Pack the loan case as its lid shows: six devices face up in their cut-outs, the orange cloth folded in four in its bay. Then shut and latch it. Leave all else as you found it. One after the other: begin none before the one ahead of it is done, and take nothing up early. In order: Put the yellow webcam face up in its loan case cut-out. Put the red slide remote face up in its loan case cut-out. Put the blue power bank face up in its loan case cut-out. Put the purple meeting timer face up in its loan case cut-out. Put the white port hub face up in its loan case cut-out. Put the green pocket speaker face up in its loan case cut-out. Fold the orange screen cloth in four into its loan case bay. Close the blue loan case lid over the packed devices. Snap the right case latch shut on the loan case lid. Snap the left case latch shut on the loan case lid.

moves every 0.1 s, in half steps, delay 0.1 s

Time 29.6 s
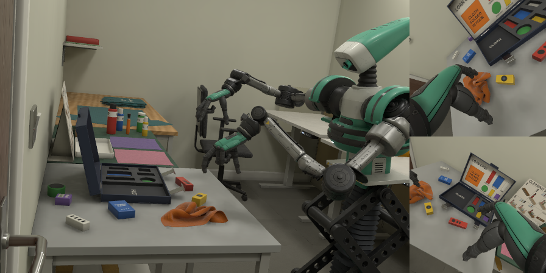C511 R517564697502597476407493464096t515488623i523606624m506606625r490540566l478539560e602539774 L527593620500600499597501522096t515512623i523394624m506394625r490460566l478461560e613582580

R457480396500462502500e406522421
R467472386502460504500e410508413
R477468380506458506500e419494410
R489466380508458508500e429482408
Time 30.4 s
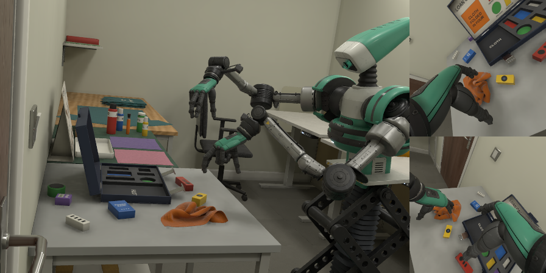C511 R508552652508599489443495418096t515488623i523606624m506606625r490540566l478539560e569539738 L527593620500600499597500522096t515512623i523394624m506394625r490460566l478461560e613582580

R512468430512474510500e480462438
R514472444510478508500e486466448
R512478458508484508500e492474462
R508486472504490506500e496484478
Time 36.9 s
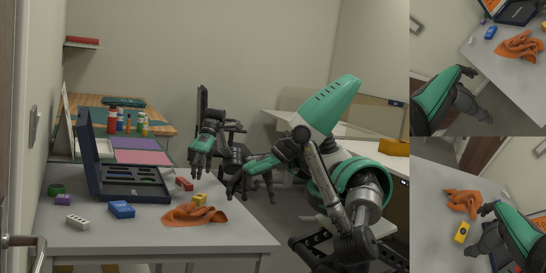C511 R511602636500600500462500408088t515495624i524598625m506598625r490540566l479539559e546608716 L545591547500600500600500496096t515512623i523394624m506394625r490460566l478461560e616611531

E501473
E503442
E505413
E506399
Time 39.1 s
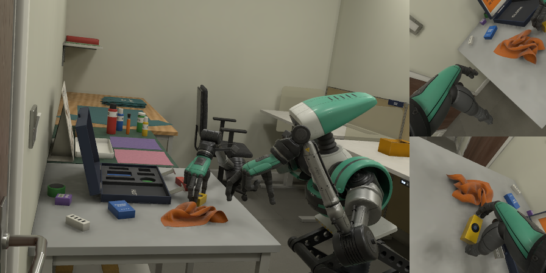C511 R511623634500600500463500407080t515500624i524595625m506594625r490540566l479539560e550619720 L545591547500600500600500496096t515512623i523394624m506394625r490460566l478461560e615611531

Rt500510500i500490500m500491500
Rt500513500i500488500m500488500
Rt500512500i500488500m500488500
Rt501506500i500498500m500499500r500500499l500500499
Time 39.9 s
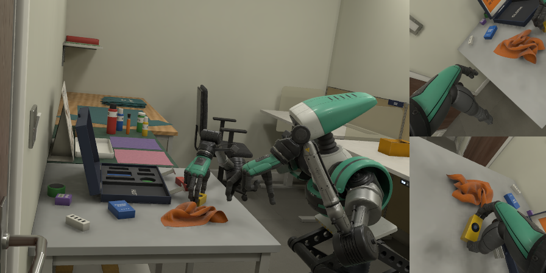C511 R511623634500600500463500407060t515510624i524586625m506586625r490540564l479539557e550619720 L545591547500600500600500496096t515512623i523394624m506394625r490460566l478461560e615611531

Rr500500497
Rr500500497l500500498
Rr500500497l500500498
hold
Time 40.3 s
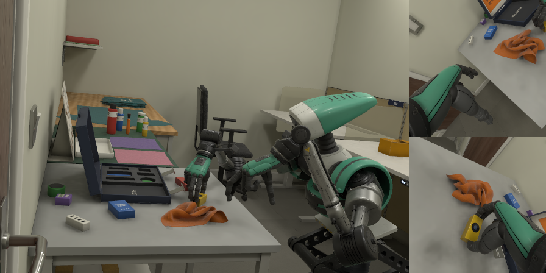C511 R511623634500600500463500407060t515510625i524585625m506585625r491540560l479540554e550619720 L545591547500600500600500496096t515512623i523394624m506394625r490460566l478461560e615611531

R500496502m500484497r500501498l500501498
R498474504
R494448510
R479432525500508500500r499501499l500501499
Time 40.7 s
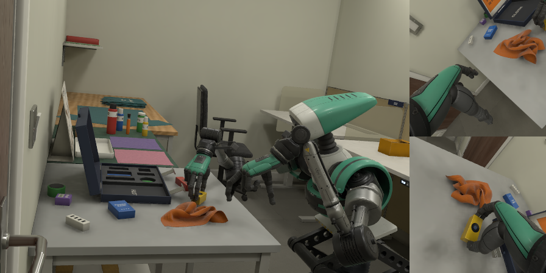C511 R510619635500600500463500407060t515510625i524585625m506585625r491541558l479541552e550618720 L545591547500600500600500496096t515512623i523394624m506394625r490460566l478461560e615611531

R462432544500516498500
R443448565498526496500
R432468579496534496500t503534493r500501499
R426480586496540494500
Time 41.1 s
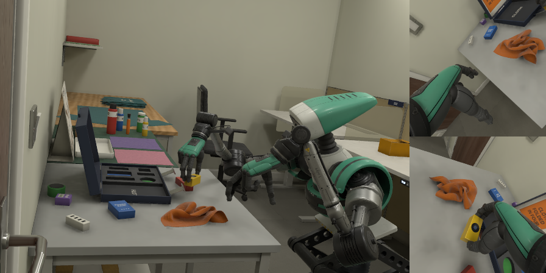C511 R501607645502600499450500413060t514510625i524585625m506585625r490542557l478542552e548611721 L545591547500600500600500496096t515512623i523394624m506394625r490460566l478461560e616611531

R424482586498542494500
R424488584500542496500
R424494582500542498500
R424502580502542502500
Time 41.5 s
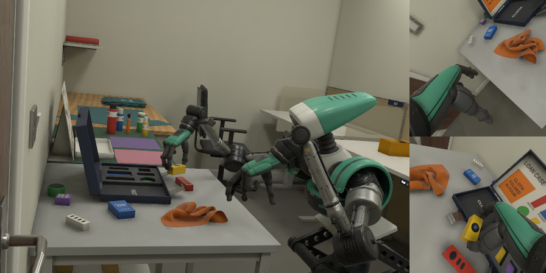C511 R486605663505600496427501432060t515510624i524585625m506585625r490542556l478542551e548607727 L545591547500600500600500496096t515512623i523394624m506394625r490460566l478461560e615611531

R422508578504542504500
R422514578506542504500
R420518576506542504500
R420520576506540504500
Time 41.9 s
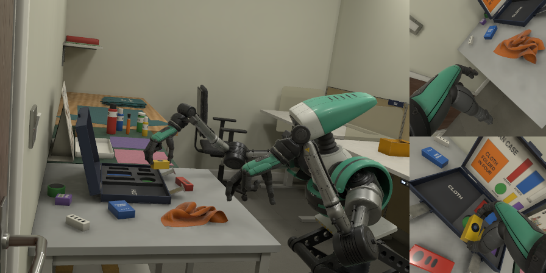C511 R469607679503600497410501457060t515510624i524585625m506585625r490542556l478542551e549605730 L545591547500600500600500496096t515512623i523394624m506394625r490460566l478461560e616611531

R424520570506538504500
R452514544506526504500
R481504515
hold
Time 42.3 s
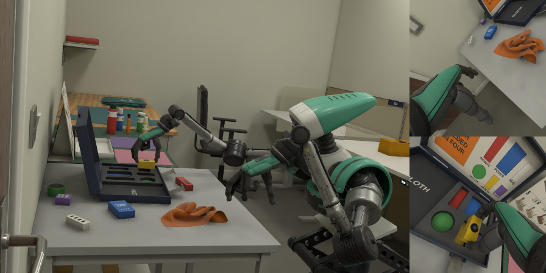C511 R457610691501600500402500478038t516524623i523576625m506577624r490542556l478542551e547602729 L545591547500600500600500496096t515512623i523394624m506394625r490460566l478461560e615611531

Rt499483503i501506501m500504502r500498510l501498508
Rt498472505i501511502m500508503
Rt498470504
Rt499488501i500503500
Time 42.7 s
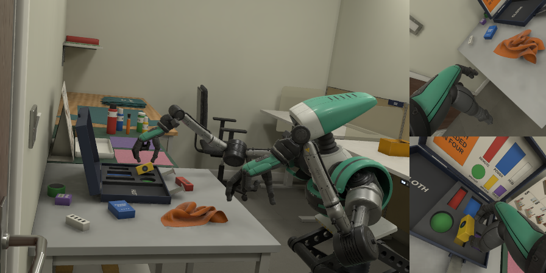C511 R457610691500600500402500478045t515517624i524578626m506576625r490540565l479540559e548602729 L545591547500600500600500496096t515512623i523394624m506394625r490460566l478461560e616611531

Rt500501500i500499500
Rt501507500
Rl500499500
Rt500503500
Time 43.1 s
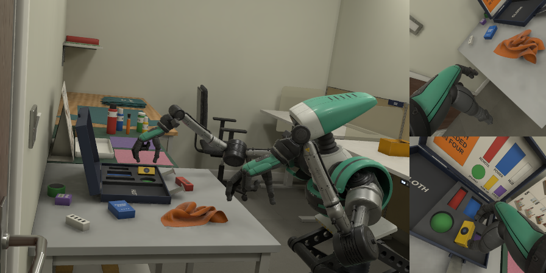C511 R457610691500600500402500478049t515514625i524578626m506578625r490540566l479540559e547602729 L545591547500600500600500496096t515512623i523394624m506394625r490460566l478461560e615611531

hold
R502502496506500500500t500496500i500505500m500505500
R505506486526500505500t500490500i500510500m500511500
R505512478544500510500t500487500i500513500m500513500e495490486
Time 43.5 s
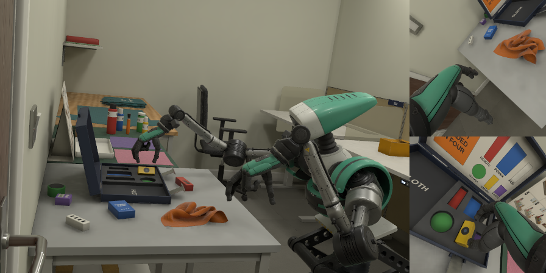C511 R457610691500600504402500478052t515513625i524581626m506581625r490540566l479539559e547602728 L545591547500600500600500496096t515512623i523394624m506394625r490460566l478461560e615611531

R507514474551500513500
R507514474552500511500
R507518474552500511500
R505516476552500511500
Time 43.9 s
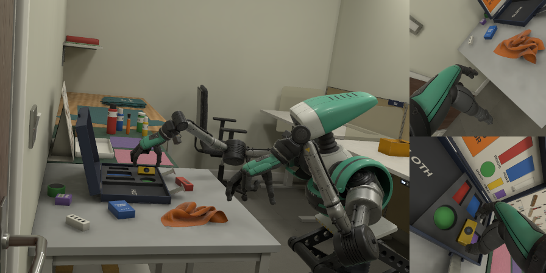C511 R458613687492592539402501478075t515502625i524592626m506591625r490540566l479539559e546600724 L545591547500600500600500496096t515512623i523394624m506394625r490460566l478461560e616611531

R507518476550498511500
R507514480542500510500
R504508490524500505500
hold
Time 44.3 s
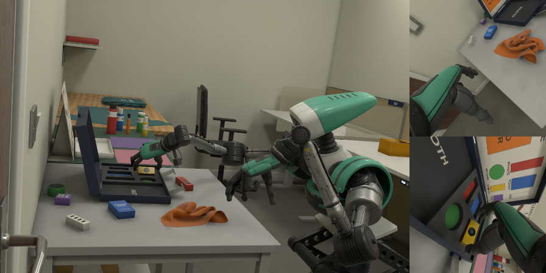C511 R459616684486574566402500478075t515502625i524592626m506592625r490540566l479539559e545601718 L545591547500600500600500496096t515512623i523394624m506394625r490460566l478461560e616611531

R500500502502500500500
hold
hold
hold
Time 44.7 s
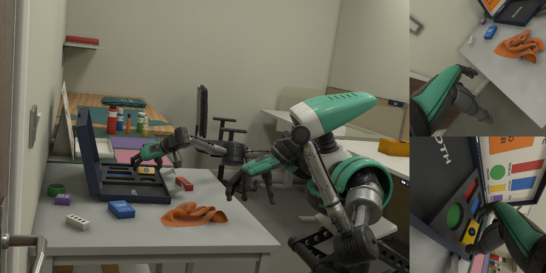C511 R459616684486573567402501478075t515502625i524592626m506592625r490540566l479539559e545601717 L545591547500600500600500496096t515512623i523394624m506394625r490460566l478461560e616611531

hold
R500500502
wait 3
R500508508498498500500
R499516518
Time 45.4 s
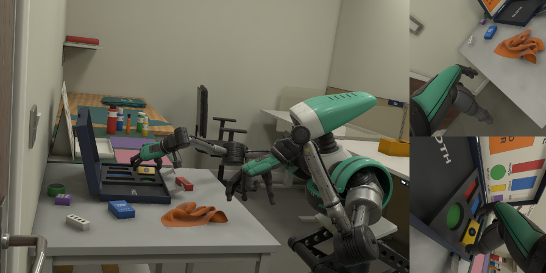C511 R458616684486573567402501478075t515502625i524592626m506592625r490540566l479539559e545601717 L545591547500600500600500496096t515512623i523394624m506394625r490460566l478461560e616611531

R501520524498498500500
R501516520498496502500t500502500i500499500m500497500
R499510512t500507500i500493500m500492500
R500504504t500511500i500490500m500488500
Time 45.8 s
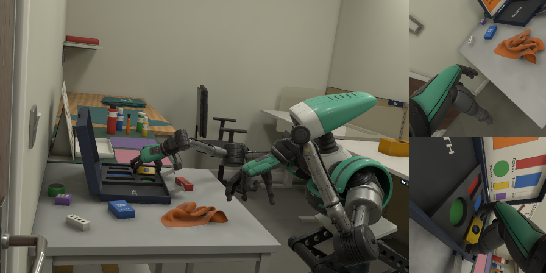C511 R458620688484574566403500476074t515502625i524592626m506591625r490540566l479539559e546603722 L545591547500600500600500496096t515512623i523394624m506394625r490460566l478461560e616611531

Rt500511500i500490500m500490500
Rt500503500i500501500m500498500
Rt501516499i500496500m500493498r500500498l500501498
Rt501529496i499490499m500487496r500500497l501500497
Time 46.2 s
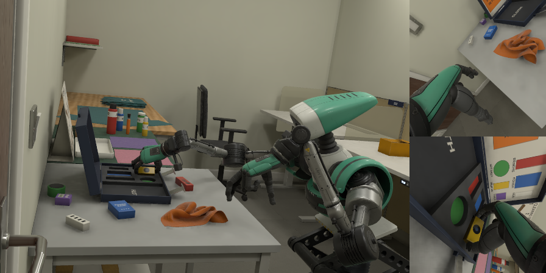C511 R458620688483574566403500475063t515507625i523585626m506584626r490540566l479539559e546604723 L545591547500600500600500496096t515512623i523394624m506394625r490460566l478461560e616611531

Rt502532495i499487499m500484496r500500497l501500497
R500498500t502533494i499484498m500481496r500500497l501500497
R500486502r500500497
R500476502496500498500r500500497l500500498
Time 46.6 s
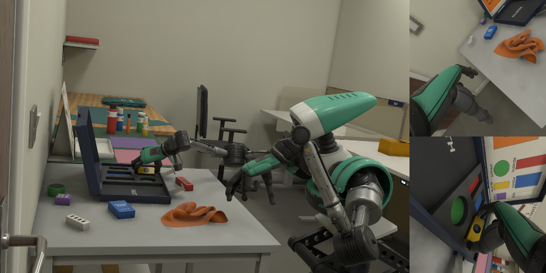C511 R458620689483574566403500476060t515509625i523585625m506584625r490540563l479539556e546604723 L545591547500600500600500496096t515512623i523394624m506394625r490460566l478461560e616611531

R498472504480500495500r500500497l500500498
R498480508462502490500e503490518
R497484512452502490500r500501497l500501498
R495486512448502489500
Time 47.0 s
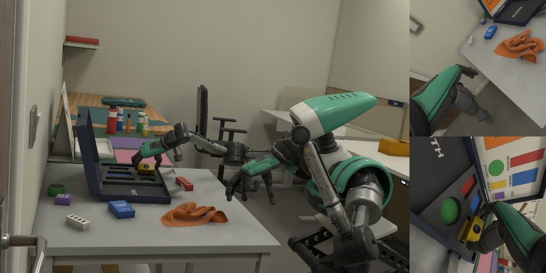C511 R458616689487582555403500476060t516509625i523584625m506584625r490540559l479539553e546602724 L545591547500600500600500496096t515512623i523394624m506394625r490460566l478461560e616611531

R495486512449502487500
R495488512451502487500
R495488514451502487500t501533494r499501499l500501499
R495490514452502490500
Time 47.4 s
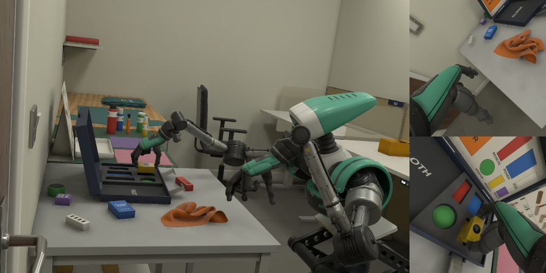C511 R457615690495597522403500477060t516509625i523584625m506584625r490541557l479540552e547602728 L545591547500600500600500496096t515512623i523394624m506394625r490460566l478461560e616611531

R497494510470500494500
R500498502488500497500i500485499r500502499l500501500
hold
hold
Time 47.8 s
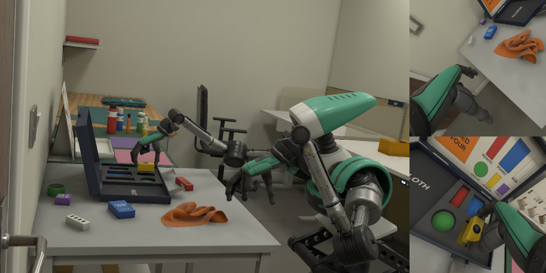C511 R457614691500600500403500478060t515509625i523584625m506584625r490542556l478541551e548603730 L545591547500600500600500496096t515512623i523394624m506394625r490460566l478461560e616611531

R500504500493500488500
R500510500487498477500
R500514498489498481500
R500516500
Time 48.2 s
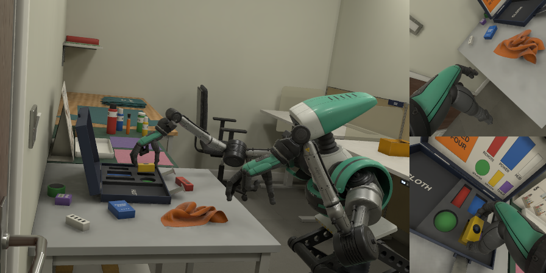C511 R457615690508600495403507477060t515509625i524584625m507584625r490543556l478542551e547601727 L545591547500600500600500496096t515512623i523394624m506394625r490460566l478461560e616611531

R498514504
R496510506502502502500
R500508500509502512500
R506510496515500523500
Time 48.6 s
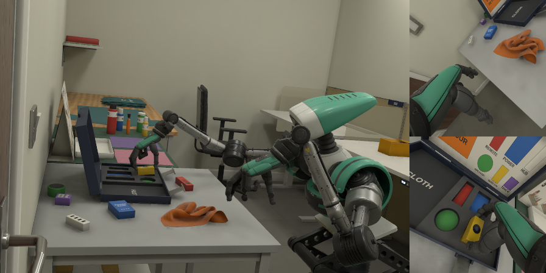C511 R457618691511599493403509477060t515509625i524584625m507584625r490543556l478542551e547602727 L545591547500600500600500496096t515512623i523394624m506394625r490460566l478461560e616611531

R508516496511500521500
R504518498t502526496i499489499m499487497
Rt501509500i500496500m500495500
Rt500499500i500501500m500501500
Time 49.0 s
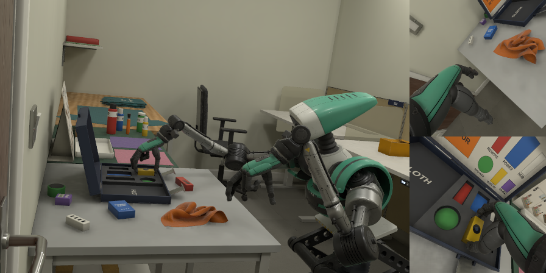C511 R457621690499600500403499478060t515508625i524584625m507583625r490543556l478542551e550607731 L545591547500600500600500496096t515512623i523394624m506394625r490460566l478461560e616611531

Rt500499500i500502500
Rt500499500i500502500m500502500
R500502500t500499500i500502500m500502500
Rt500496500i500505500m500505500r500499501l500499501
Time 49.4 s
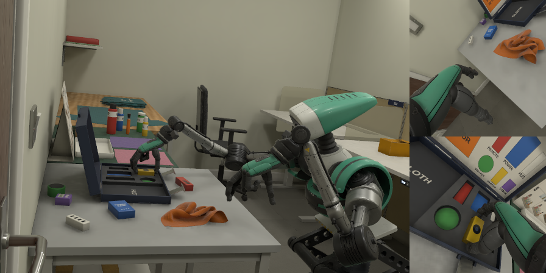C511 R457621690500600500403500478065t515505625i524586625m507585625r490543556l478542551e550607731 L545591547500600500600500496096t515512623i523394624m506394625r490460566l478461560e616611531

Rt500497500i500504500r500499502l500500503
R502494500t500499500r500498506l500499504
R502472500r500499504l501497504
R508450498500498500500t500501500i499500500r500499507l501498505
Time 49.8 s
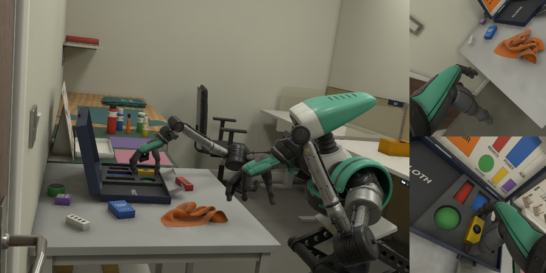C511 R457621690500600500403500478072t515503625i524590626m507590625r490542559l478541554e550607731 L545591547500600500600500496096t515512623i523394624m506394625r490460566l478461560e616611531

R532442492500496500500m499500500e499478510
R559452483500492500500r500499503e511492527
R581472478500488500500r500500501l500500501
R593492475500484498500t500502500i500498500m500497500r500500501
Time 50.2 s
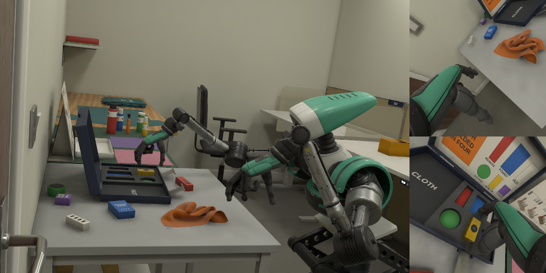C511 R463611688499600500403499475072t515503625i523590625m506590625r490540565l478539559e550604733 L545591547500600500600500496096t515512623i523394624m506394625r490460566l478461560e616611531

R600502471500480498500t500504500i500496500m500495500
R602504469500480498500t500504500i500495500m500495500
R602504471500480498500t500504500i500495500m500495500
R595502473500482498500t500504500i500495500m500496500
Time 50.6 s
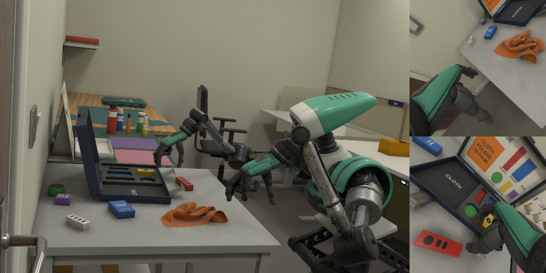C511 R483610683499600500407499463065t515506625i523586625m506586625r490540566l478539559e556609742 L545591547500600500600500496096t515512623i523394624m506394625r490460566l478461560e616611531

R563502483500488498500t500504500
R524502493t500499500i501500500m501500500
Rt500505500i500498500m500497500r500500499
Rt500501500i500499500m500499500r500499500
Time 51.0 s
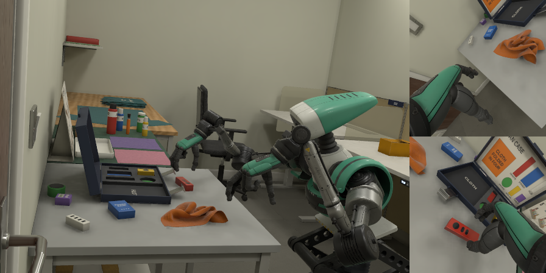C511 R496611679499600500411500455057t515510625i524582625m506582625r490540566l478539559e559611746 L545591547500600500600500496096t515512623i523394624m506394625r490460566l478461560e616611531

R502504498t500504500i500497500m500498500r500500499
R504530498t500501500m500498500r500500501
R504560496t500503500e521518519
R502564498t501514498i499494499m500493498r500500498l501500499
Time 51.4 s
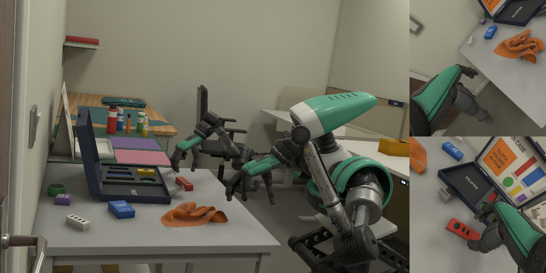C511 R496613679500600500411500455052t515513625i524579625m506580625r490540566l478539559e560612746 L545591547500600500600500496096t515512623i523394624m506394625r490460566l478461560e616611531

R502546500t500501500i500498500m500498500r500500499l501500501
R500522500t500504500i500497500m500498500l501500500
Rt499496500i500502500m500502501r500500501l500500501
Ri500501500
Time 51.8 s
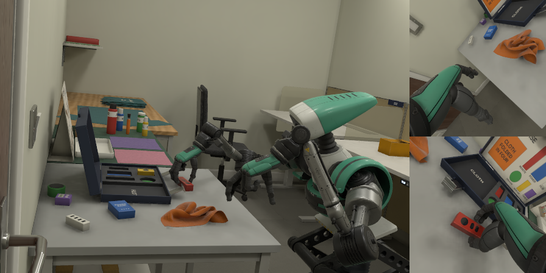C511 R496623678500600500411500455043t515518624i524576625m506576625r490540565l479539559e563615749 L545591547500600500600500496096t515512623i523394624m506394625r490460566l478461560e616611531

Rt500502500i500497500m500498500
Rt500509500i500491500m500491500
Rt500511500i500488500m500488500
Rt500511500i500488500m500488500
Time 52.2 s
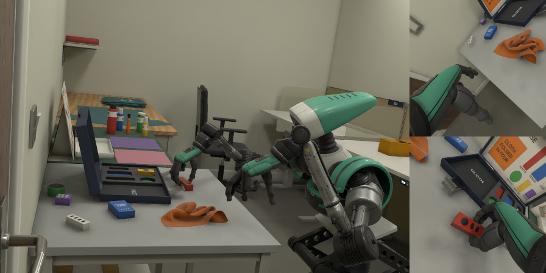C511 R496623678500600500411500455033t515523624i524570625m506571625r490540566l479539560e563615749 L545591547500600500600500496096t515512623i523394624m506394625r490460566l478461560e616611531

Rt500503499i500499499m500499499
Rt501516496i499496498m500496497r500500498l500500498
Rt503527490i498490496m499491495r500500497l501500497
Rt503529490i498487496m499487495r500500497
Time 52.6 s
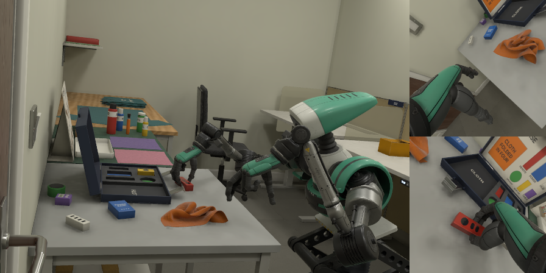C511 R496623678500600500411500455027t515526624i524568625m507569625r490540565l479539559e563615749 L545591547500600500600500496096t515512623i523394624m506394625r490460566l478461560e616611531

Rt503529489i498484495m499484494r500500497l501501497
Rt503528490r500500497
Rr500500497l500500498
Rr500500497l500500498
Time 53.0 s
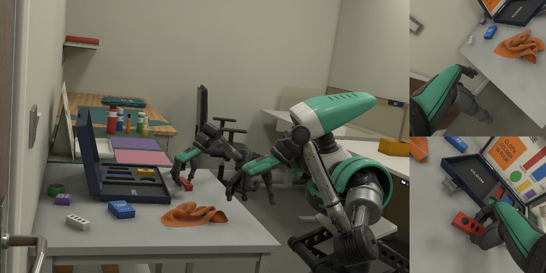C511 R496623678500600500411500455026t515527624i523568625m506568625r490540561l479540555e563615749 L545591547500600500600500496096t515512623i523394624m506394625r490460566l478461560e616611531

hold
Rr500501498l500501498
Re503474516
R502498498e504450530
Rr499501498l500501498e506440532
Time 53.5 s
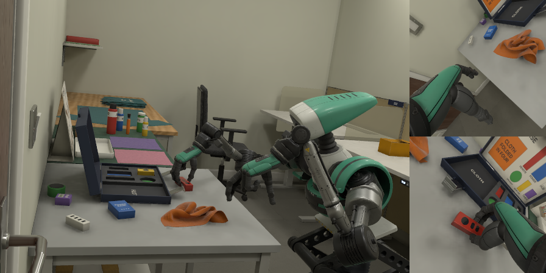C511 R496624678500600500411500455026t515527624i523568625m506568625r490541558l479541553e563613750 L545591547500600500600500496096t515512623i523394624m506394625r490460566l478461560e616611531

Re507446526
Re507448522
Rr500502499e505450518
R500500500e505452514
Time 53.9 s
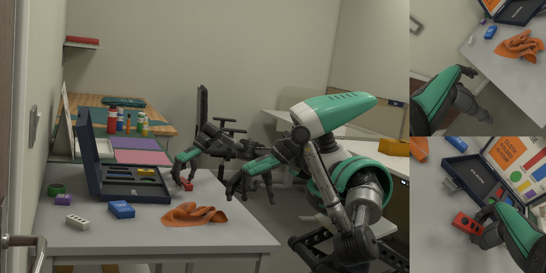C511 R496623678500600500411500455026t515527624i523568625m506568625r490541556l478542551e564602755 L545591547500600500600500496096t515512623i523394624m506394625r490460566l478461560e616611531

Re507454514
Re507456510
Re506458506
R502498500500498500500e506456504
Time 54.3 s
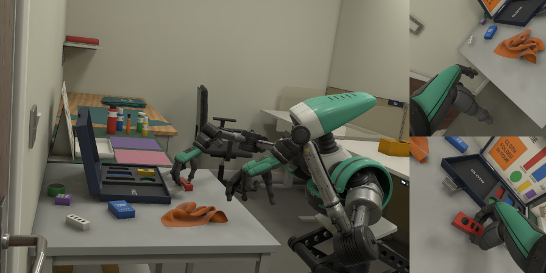C511 R496623678500600500410500456026t515527624i523568625m506568625r490543555l478542551e565592758 L545591547500600500600500496096t515512623i523394624m506394625r490460566l478461560e616611531

R502500500e506460504
Re506460502
Re506464502
Re506462500
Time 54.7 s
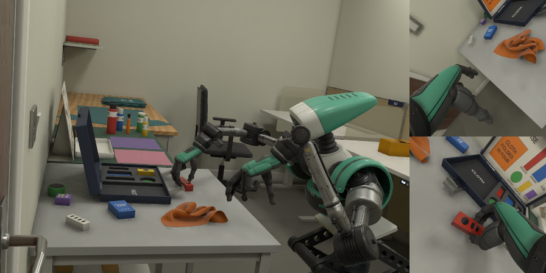C511 R496623678500600500411500455026t515527624i523568625m506568625r490543555l478542551e567584759 L545591547500600500600500496096t515512623i523394624m506394625r490460566l478461560e616611531

Re504464498
hold
hold
hold
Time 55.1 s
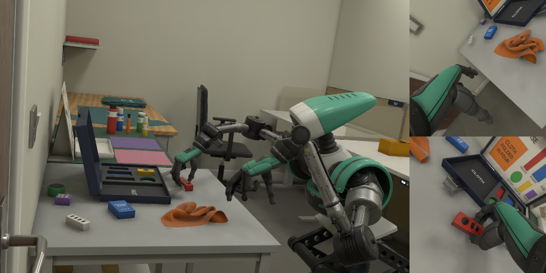C511 R496623678500600500411500455026t515527624i523568625m506568625r490543555l478542551e568577759 L545591547500600500600500496096t515512623i523394624m506394625r490460566l478461560e616611531

Rt502529490m500486495
hold
R502488502
R502458508
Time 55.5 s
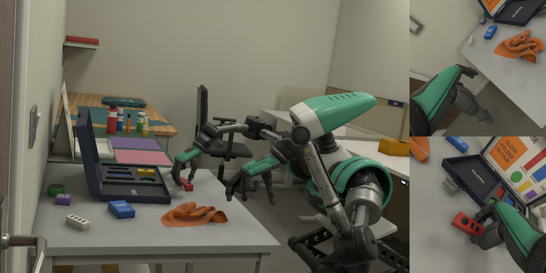C511 R496623678500600500411500455026t515527624i523568625m507568625r490543555l478542551e568577759 L545591547500600500600500496096t515512623i523394624m506394625r490460566l478461560e616611531

R503434522500498500500
R507428552500492500500e533492524
R512442585500486500500e550504539
R514460611500478500500
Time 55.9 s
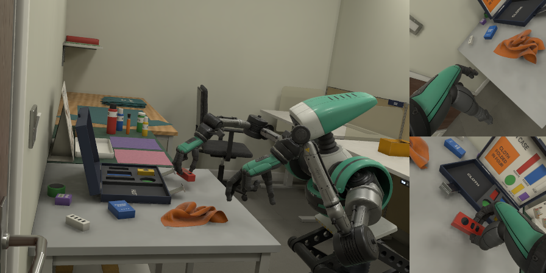C511 R497613683500600500412500453026t515527624i523568625m507568625r490543555l478542551e571576761 L545591547500600500600500496096t515512623i523394624m506394625r490460566l478461560e616611531

R518480625500474498500
R518486629500472500500
R518486629500472500500
R517486629502472500500
